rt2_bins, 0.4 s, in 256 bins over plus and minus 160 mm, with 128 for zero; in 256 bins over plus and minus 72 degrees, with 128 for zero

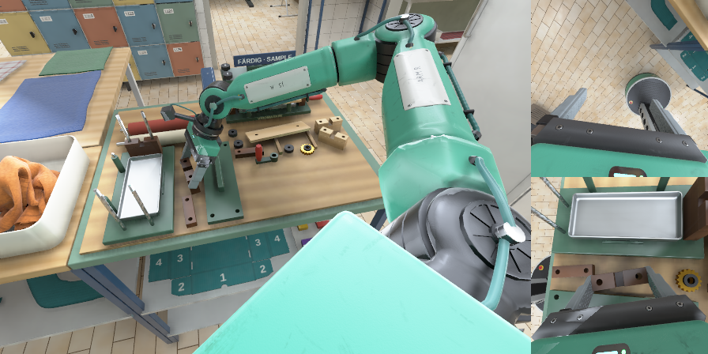R 585 -233 52, 16 48 -87, 95 -32 0, 85. L 442 454 301, 0 0 -100, 0 -100 0, 110. Base. Head -44 47. Camera 112 -54 536, 49 -47 -73, -69 -72 0

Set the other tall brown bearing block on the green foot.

0 128 129 135 128 128 129 82 128 128 128 128 128 128 0 128 128 128 128 128
